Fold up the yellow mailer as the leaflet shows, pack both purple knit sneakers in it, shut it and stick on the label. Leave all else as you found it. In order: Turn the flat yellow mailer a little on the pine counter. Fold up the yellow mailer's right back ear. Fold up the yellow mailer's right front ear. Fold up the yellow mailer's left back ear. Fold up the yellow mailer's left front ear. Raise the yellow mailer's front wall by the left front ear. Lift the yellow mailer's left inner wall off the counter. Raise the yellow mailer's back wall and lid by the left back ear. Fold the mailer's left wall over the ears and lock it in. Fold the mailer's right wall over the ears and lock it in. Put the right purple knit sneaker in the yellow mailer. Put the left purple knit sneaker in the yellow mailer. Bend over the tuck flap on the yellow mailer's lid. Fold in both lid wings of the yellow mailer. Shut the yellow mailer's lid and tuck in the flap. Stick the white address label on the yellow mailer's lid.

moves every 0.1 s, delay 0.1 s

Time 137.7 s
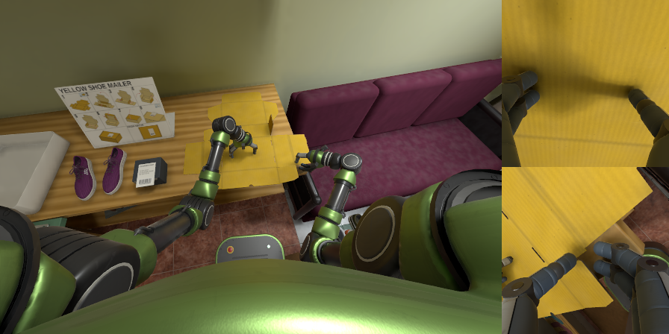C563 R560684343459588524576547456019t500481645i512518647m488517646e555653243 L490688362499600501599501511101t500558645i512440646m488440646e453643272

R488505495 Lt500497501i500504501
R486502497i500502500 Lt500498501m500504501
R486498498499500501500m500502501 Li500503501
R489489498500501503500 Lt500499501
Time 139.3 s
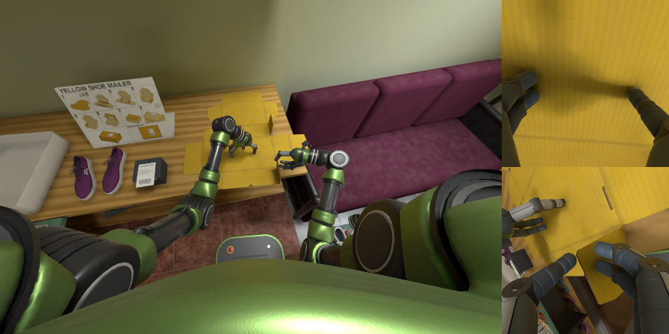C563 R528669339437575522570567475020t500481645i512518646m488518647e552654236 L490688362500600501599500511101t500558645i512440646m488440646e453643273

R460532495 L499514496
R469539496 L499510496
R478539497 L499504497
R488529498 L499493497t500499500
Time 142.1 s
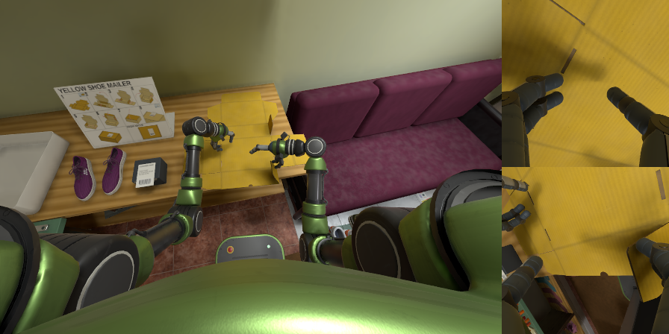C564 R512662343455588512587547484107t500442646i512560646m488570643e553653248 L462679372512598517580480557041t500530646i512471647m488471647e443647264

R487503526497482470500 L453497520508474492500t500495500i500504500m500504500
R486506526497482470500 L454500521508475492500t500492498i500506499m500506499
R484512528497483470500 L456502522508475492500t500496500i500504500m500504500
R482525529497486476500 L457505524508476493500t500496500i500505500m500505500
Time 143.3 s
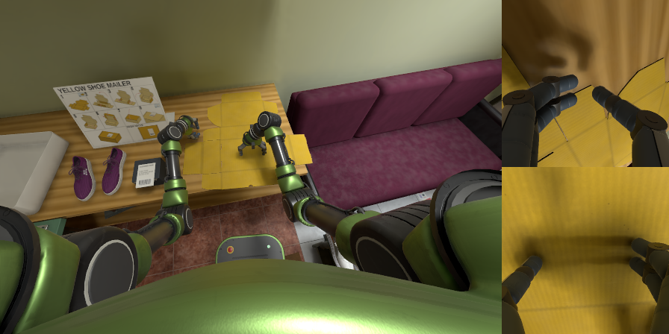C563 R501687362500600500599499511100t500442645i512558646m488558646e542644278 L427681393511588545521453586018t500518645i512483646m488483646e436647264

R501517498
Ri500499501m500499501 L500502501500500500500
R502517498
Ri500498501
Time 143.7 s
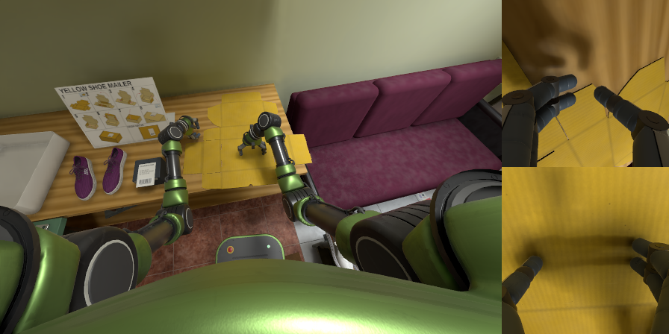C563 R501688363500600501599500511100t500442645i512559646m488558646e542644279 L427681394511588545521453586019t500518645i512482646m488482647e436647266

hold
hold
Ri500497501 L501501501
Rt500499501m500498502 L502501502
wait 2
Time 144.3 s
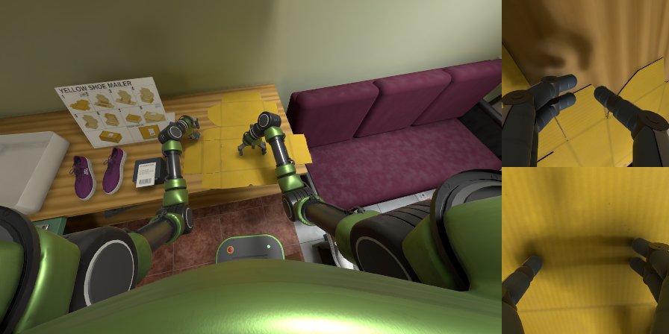C563 R501687363501600500599499511100t500442645i512558646m488558646e542644279 L427681394511588545521453586019t500518645i512482646m488482647e436647266

hold
Ri500497501 L500503501
Rt500499500 L500509503
L500516505500501500500
L502518505
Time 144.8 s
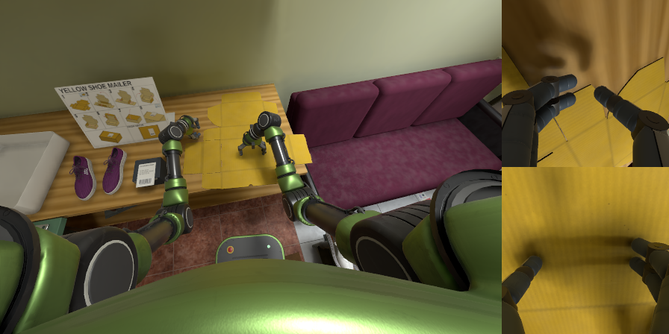C563 R501687363501600500599499511100t500441645i512558646m488558646e542644280 L427682395511588546521453586019t500518645i512482646m488482647e436646267

L504515503
L507508501
Ri500496501 L509504501
Rt500499501 L510502501
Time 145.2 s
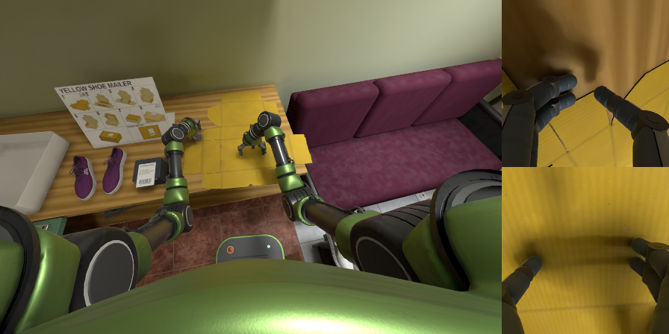C563 R501687363501600500599499511100t500441645i512558647m488558647e542644279 L428686396512588546522453586019t500518645i512482646m488482647e436646267

Rm500498501 L510501501
L508499501
L507496500
Rt500498501 L508486500
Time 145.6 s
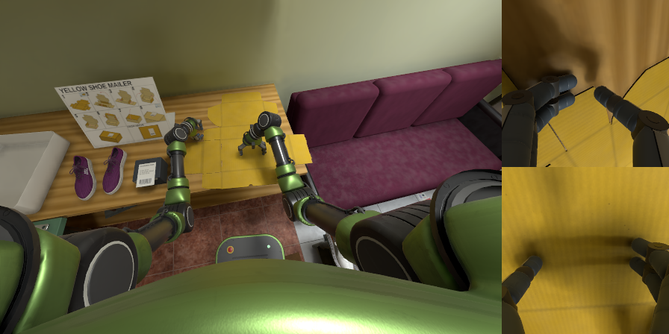C563 R502687363501600500599499511099t500442646i512559647m488558646e543644279 L430686396511588546522453585020t500518645i512482646m488481647e437646267

L510476500m500502499
Ri500495501 L515468500
Rt500497500i500494501m500496501 L519468500m500503499
Rm500496502 L519475501499502499500
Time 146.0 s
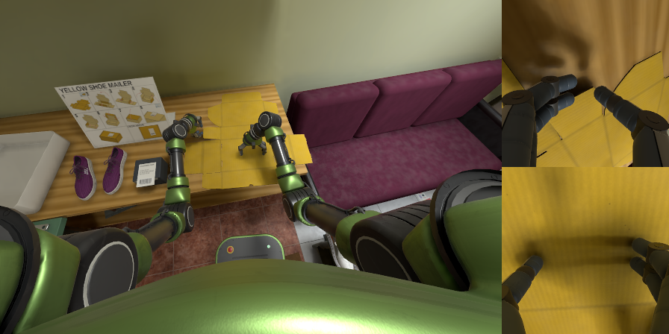C563 R502687363500600500599500511099t500442646i512559647m488558646e543644279 L431679396510588546522453585020t500518645i512482646m488481646e437646268

L513486501499506499500
L498501501499517499500m500500501
L484515500499529499500
L478531500500537499500m500499502
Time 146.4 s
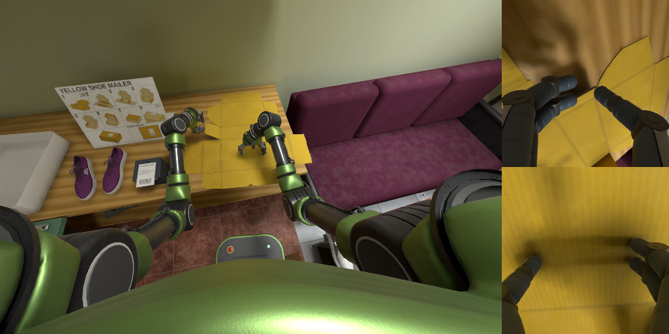C563 R501687364501600500599499511099t500441646i512557647m488557647e542644280 L434673397516589543532454583018t500518645i512482646m488484646e435644272

Rt500499500 L481538499501540499500m500499501
Ri500496501m500498501 L492535495501537499500
Rm500499501 L502524492501532499500
L509513493501521499500
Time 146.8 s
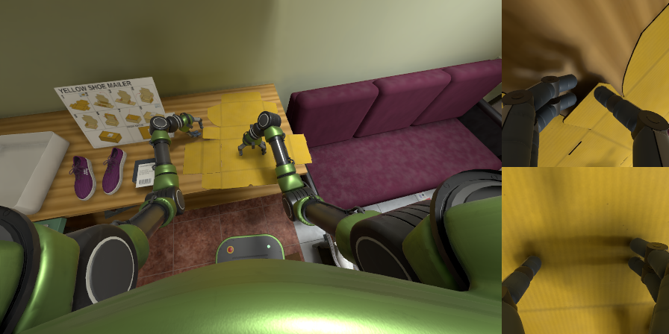C563 R501687363501600500599499511099t500441645i512557647m488557647e542644279 L429684395534588532564453561019t500518645i512482646m488483647e426636282

Rt500499500i500496501 L512505496500511500500
L514501499
L514498500
Rt500500501 L511490500501500498500
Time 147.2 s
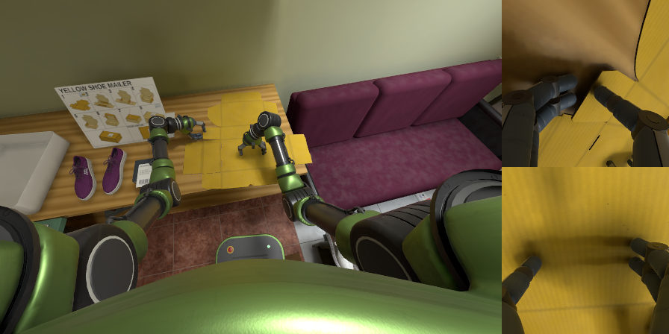C563 R501687363501600500599499511099t500441645i512557647m488557647e542644279 L433686394538588527572453551019t500518645i512482646m488483647e426635284

Rm500499501 L509480500503500496500
L509472500505500492500
L512468500507500489500
L518469500509500487500
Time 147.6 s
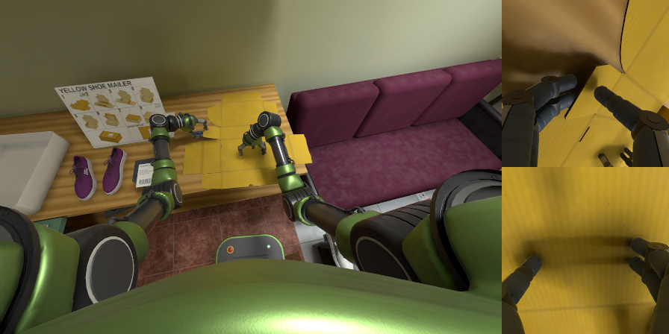C563 R501687363501600500599499511099t500441645i512558647m488557647e542644279 L436680394542586530570449550019t500518645i512482646m488482647e427636283

L524473500509500487500m500500499
L531480501507500490500
L536485503
L543491506
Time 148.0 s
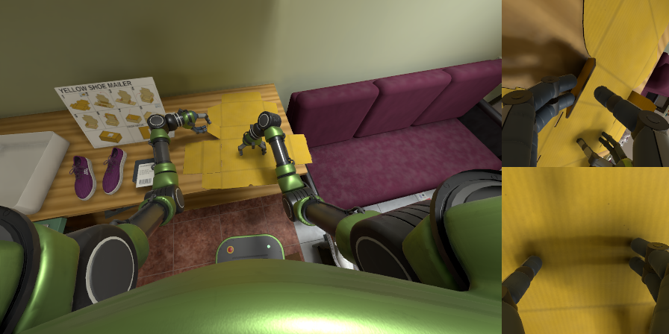C563 R501687363501600500599499511099t500441646i512558647m488558647e542644279 L445669395554575538561434544020t500518645i512482646m488481647e430639279

Ri500496500 L547495509m500501500
L551503509
L551511507m500502500
L548522505
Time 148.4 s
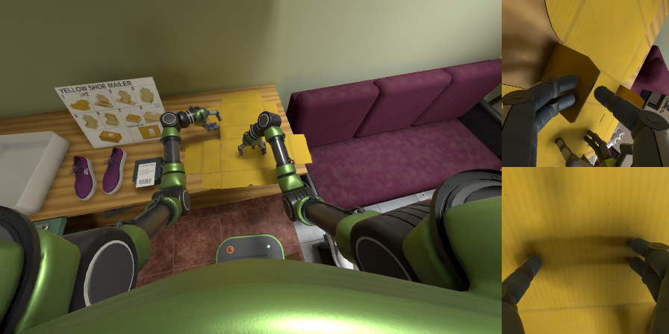C563 R501687363501600500599499511099t500441646i512557646m488558647e542644279 L458667397554574539561433543020t500518645i512482646m488481647e434640280

L542530503
L533538502
L524539501
Ri500497501 L514529500
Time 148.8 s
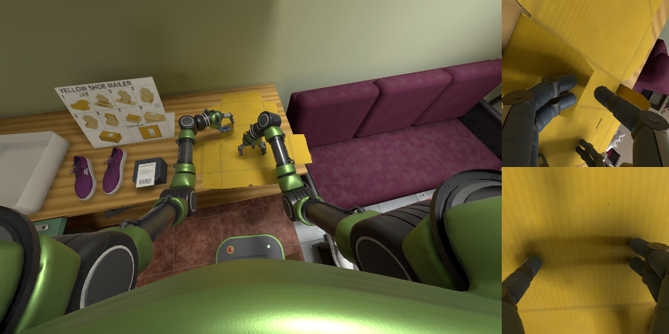C563 R501687363501600500599499511099t500441646i512557646m488557647e542644279 L474678399555574539561433543019t500518645i512482646m488483646e440640280

Rm500499501
L502505499
Lm500498500
Lm500497501
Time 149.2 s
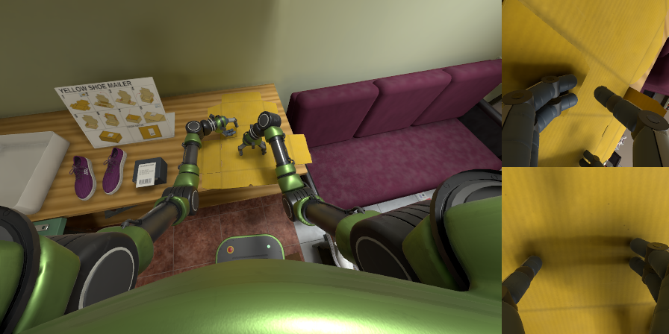C563 R501687363501600500599499511099t500441646i512557646m488558646e542644279 L477683399555574539561433543018t500518645i512483646m488485646e441639281

L499499500
L491481499
Ri500498501 L481461499m500496501
L469451497m500497501
L460455496m500499500
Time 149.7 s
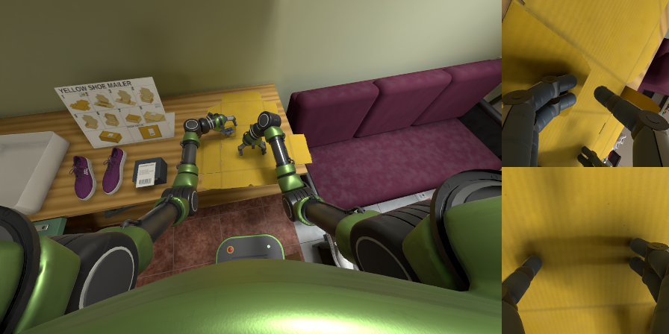C563 R501687363501600500599499511099t500441646i512557646m488558647e542644279 L473675399554574539561433543019t500518645i512482646m488482647e439640280

L450467495
L444476495m500501500
L446489495
L453499491499499500500
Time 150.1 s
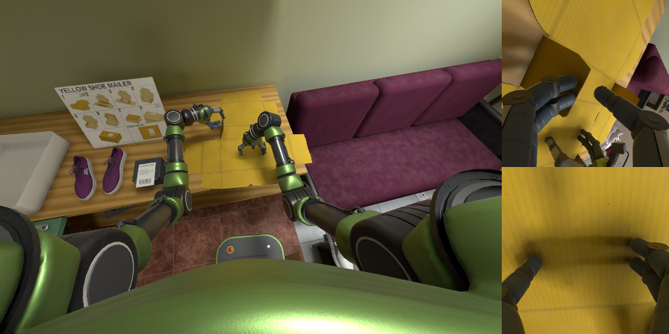C563 R501687363501600501599499511099t500441646i512557647m488558647e542644279 L456663397554574539560433543020t500518645i512482646m488482647e432639280

L468508473498493502500
L481513451495485503500
Ri500498501 L491516434494480504500
Rm500498501 L493516428493478504500
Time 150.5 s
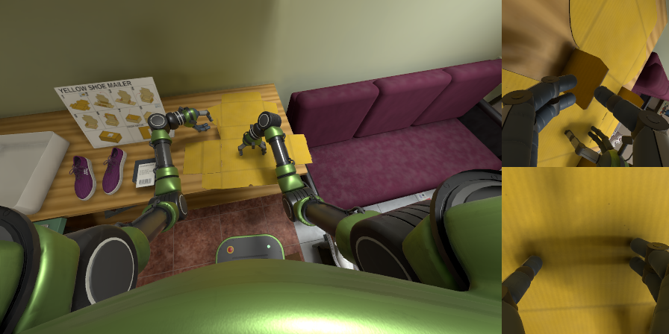C563 R501687363501600500599499511099t500442646i512557647m488558647e542644279 L446664389551576541558435549019t500518645i512482646m488482647e432643272

L492516430494478504500
Rt500499500 L491517433494479504500
Ri500499501 L490518436494480504500
L489519438494481504500
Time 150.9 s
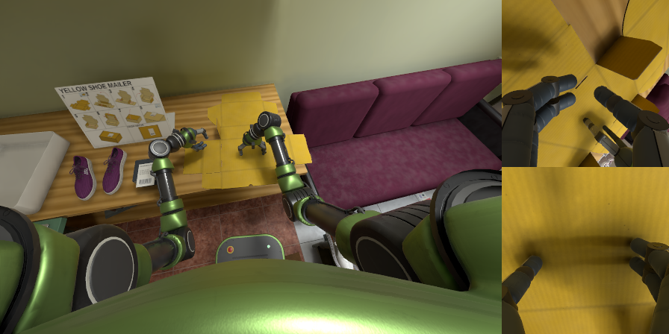C563 R501687364501600501599499511099t500442646i512557647m488558647e542644280 L442670363533582547544443569019t500518645i512482646m488482647e441653238

L487520442494482504500
L486521444494483504500
L485522446494484503500
L486523450493486503500
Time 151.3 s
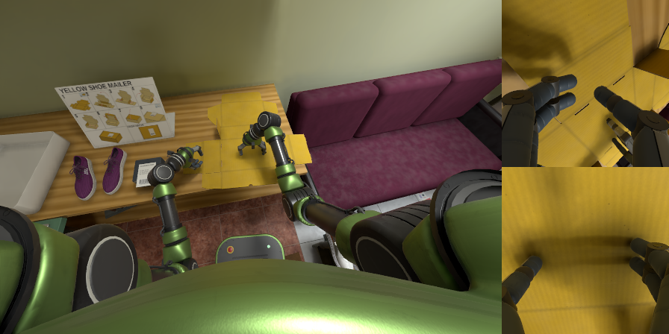C563 R501687364501600501599499511099t500442645i512557647m488558647e542644280 L437676345521586547532448579019t500518645i512482646m488482647e447653221

L490525465494491502500
L496525483
L501522496499497502500
L504516500500496503500
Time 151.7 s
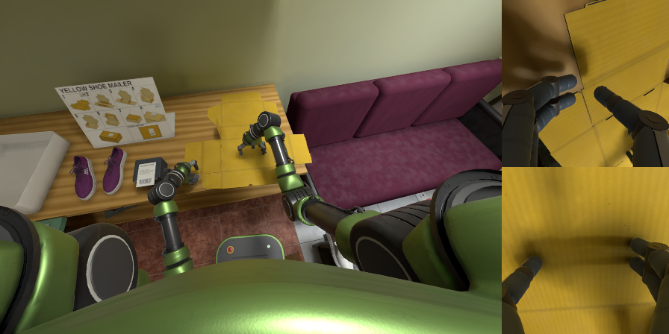C563 R501687364501600501599499511099t500442645i512557647m488558647e542644280 L433683332513589544523454586019t500518645i512482646m488482647e452650209

L506509500501497502500
L508505500502500500500
L509503501
Rm500497501 L510503501501502499500
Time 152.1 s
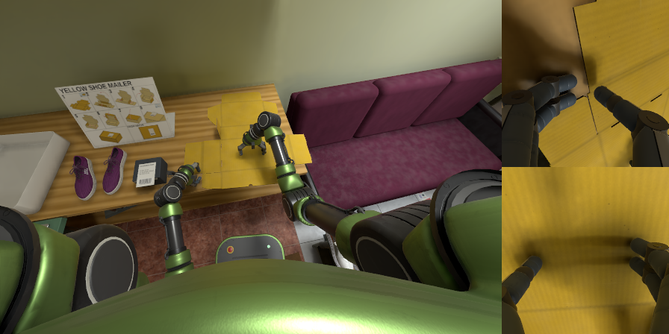C563 R501687364501600501599499511099t500442645i512557647m488558647e542644280 L435687332510589545522454586019t500518645i512482646m488483647e451650206

Ri500500501 L507501501500501499500m500499500
L507498500
L508488500
Ri500498501 L510476500
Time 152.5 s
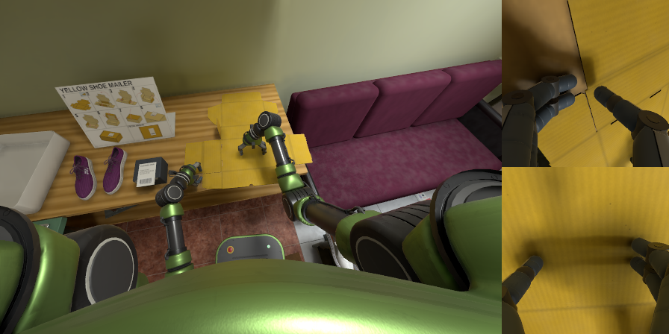C563 R502687364501600501599499511099t500443645i512559647m488559647e543644280 L437686332510588546523453585020t500518645i512482646m488480647e451650205

Rt500497501m500495501 L513468500m500503499
L517468501m500505499
L516475501500502498500
Rt500497500i500497500m500494501 L512485501499506498500m500505499
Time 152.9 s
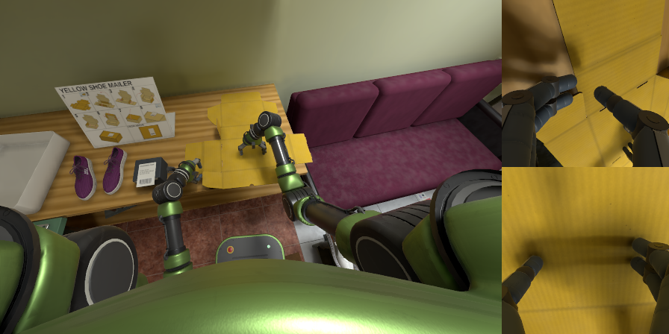C563 R502687364500600501599500512100t500442646i512559647m488559646e542644280 L440675332510588546523453585021t500518645i512482646m488480647e450650206

Rt500498500i500498500m500496501 L498501501499518498500m500505500
Rt500504501i500497501m500496501 L484515501499531499500
Rt500507501i500496501m500495501 L478531501500541499500
Rt500505501i500497501m500496501 L481539500501544499500m500499500
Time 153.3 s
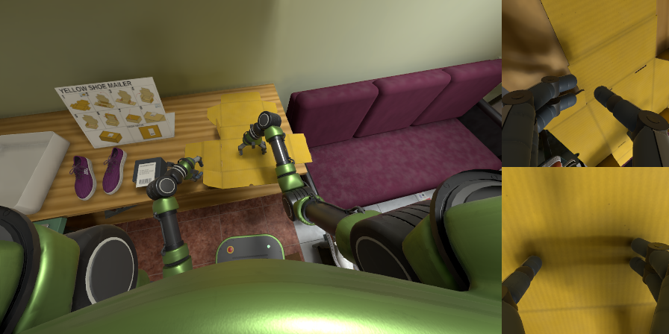C563 R501687364500600501599499512100t500441646i512558646m488558646e542644280 L439675332522589540542454579018t500518645i512482646m488484646e450652216

Rm500496501 L491536496501542499500
Rt500503501i500497501m500496501 L501526493501536499500m500498500
Rt500502501i500497501m500497501 L508513494500523500500
Ri500498501 L512506497
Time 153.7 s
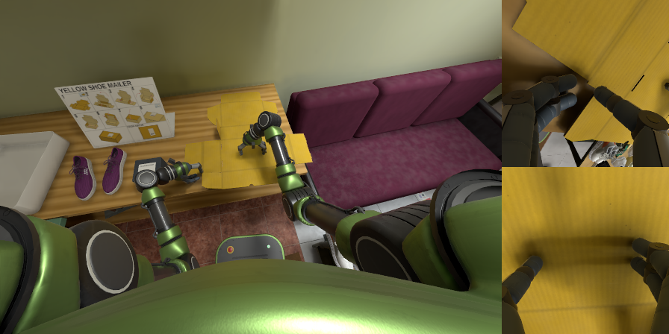C563 R501687364500600501599500512100t500442645i512559646m488559646e542644280 L436686331538588529570453553019t500519645i512482646m488483646e446654227

Rt500501501 L513502500
Rt500501500 L513499500500501500500
L511490500501501498500
L509480500502500496500
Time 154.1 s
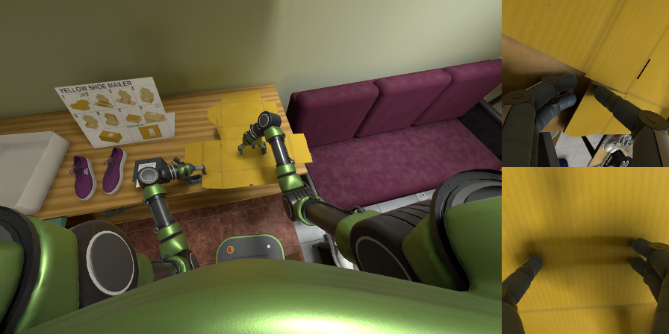C563 R501688364501600501599499512100t500442645i512559646m488559646e542644280 L441686330540588525575453546019t500518645i512482646m488483646e445654228

Rt500500501m500498501 L509472500505500492500
L512469500507500489500
L518470500508500486500
L524473501508500486500
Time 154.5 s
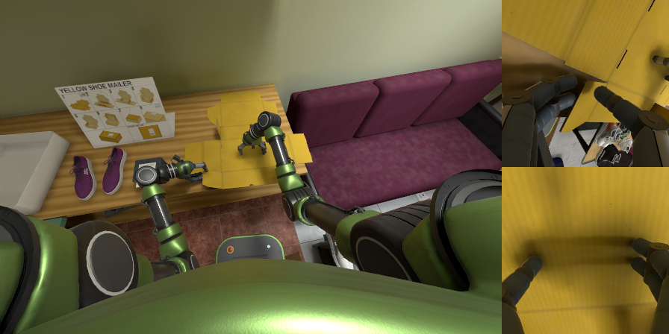C563 R501688364501600501599499512100t500442645i512559646m488559646e542644280 L444678330546584529572445544019t500519645i512482646m488482647e445654227

L530480502506500490500
L535486503503500494500
L541491506
L547495508
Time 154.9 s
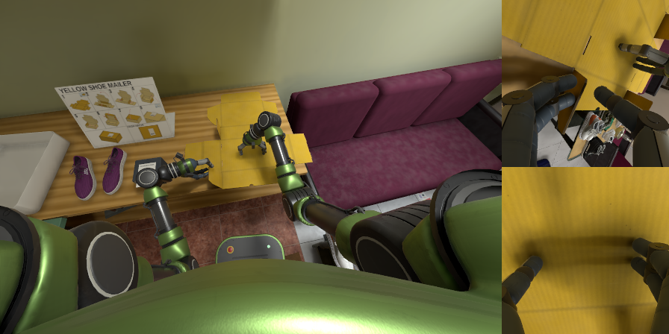C563 R501688364500600501599499512100t500442645i512559646m488559646e542644280 L455669331557575535564434539020t500519645i512482646m488482647e447653223

L550502508
L551511507
L548522505
L542531504
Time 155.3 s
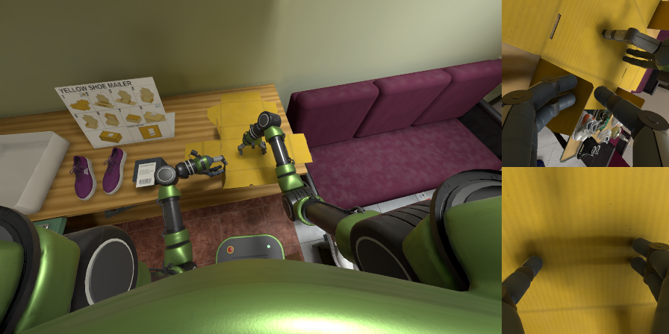C563 R501688364500600501599499512100t500442645i512559646m488559646e542644280 L472669334557575535564434539020t500519645i512482646m488482647e445653220

L533538502
L524540502m500501500
L514530501
L506517501
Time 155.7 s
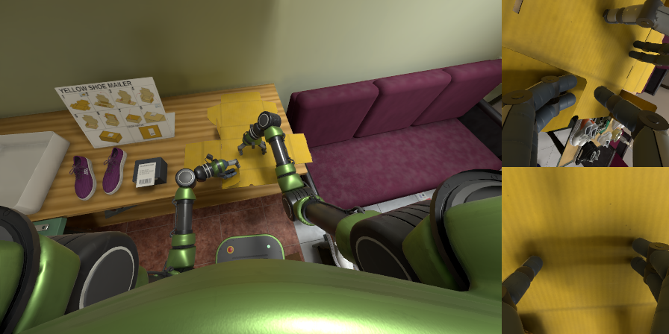C563 R501688364501600501599499512100t500442645i512559646m488559646e542644280 L483681334557575534563433539019t500519645i512482646m488483646e444653219

hold
hold
Lm500496502
L501502500500501501500i500497501
L500494500501503506500m500495502
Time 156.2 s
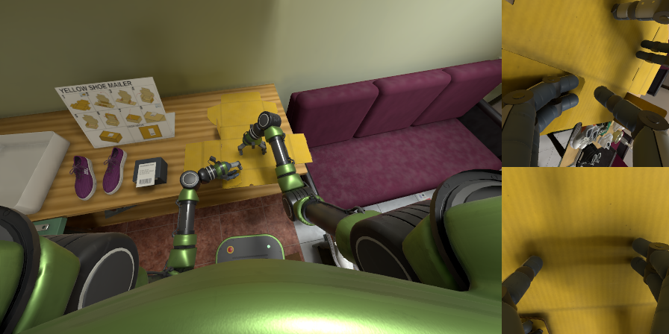C563 R501688364500600501599499512100t500442645i512559646m488559646e542644280 L483683335557575535563433539017t500519645i512484646m488486645e444653219

L499485499502506512500m500494502
L497477498503507516500m500494502
L495476496503507518500i500500501
L492479494504505519500i500501500
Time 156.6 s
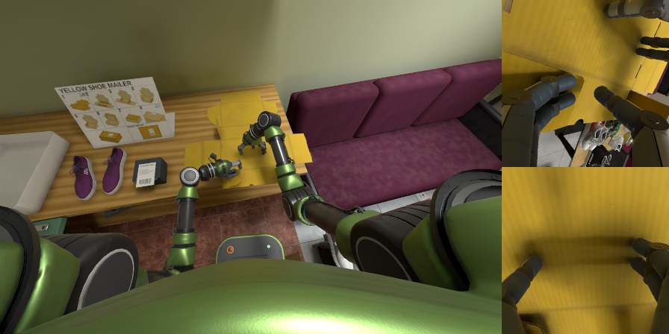C563 R501687364501600501599499512100t500442645i512559646m488559646e542644280 L483678334549581533574442533021t500519645i512481647m488481647e443653221

L490484492505504519500m500499500
L488487491505503519500m500501499
L488489491506502519500m500502499
L487492491506502519500m500502499
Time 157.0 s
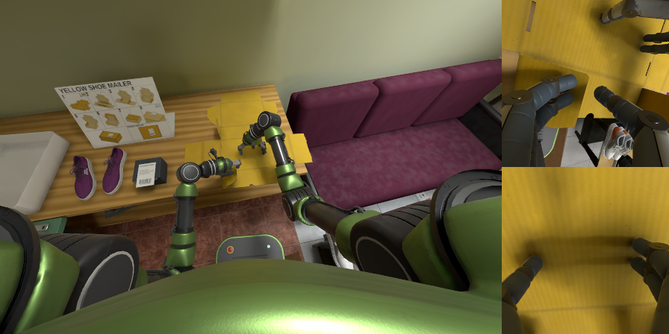C563 R501687364501600501599499512100t500442645i512559646m488559646e542644280 L479672331531588536587458526020t500519645i512482647m488480647e443653220

L487495490507503518500
L487497490508503518500
L487499489509503518500
L486502488509504518500
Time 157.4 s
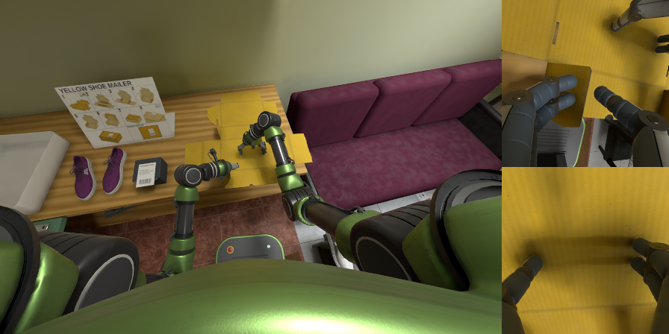C563 R501687364501600501599499512100t500442645i512559646m488559646e542644280 L474669328513589544595476520020t500519645i512482647m488481647e442652215

L485506485510504517500
L483510483510505516500
L483512481510505515500
L488509486507504511500
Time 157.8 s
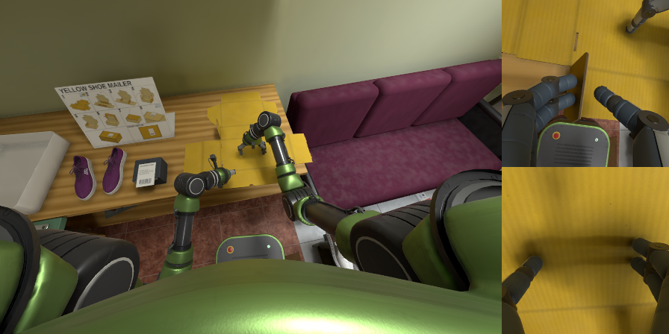C563 R501687364500600501599499512100t500442645i512559646m488559646e542644280 L468671323498584554599494514020t500518645i512482647m488482647e439650204

L494506493
hold
hold
L500502500500500500500
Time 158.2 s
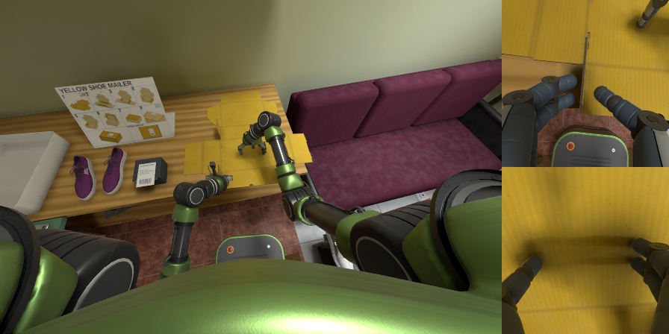C563 R501688364501600501599499512100t500442645i512559646m488559646e542644280 L465672321493581558599500511020t500519645i512482647m488482647e438648201

hold
hold
Lt500496500i500505500m500504500
L500502500500500499500t500495500m500505500
Lt500495500i500505500m500505500
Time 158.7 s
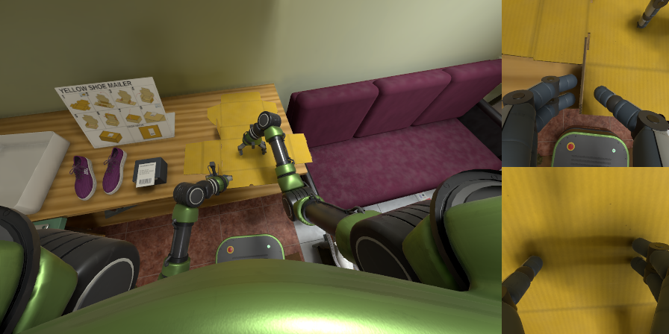C563 R501688364500600501599499512100t500442645i512559646m488559646e542644280 L465672321493581558599500511016t500517645i512484647m488483647e439648201

L500502499t500495500i500505500m500505500
Lt500495500i500505500m500505500
L501501501t500495500i500506500m500505500
L500496508496500500500t500495500i500506500m500505500
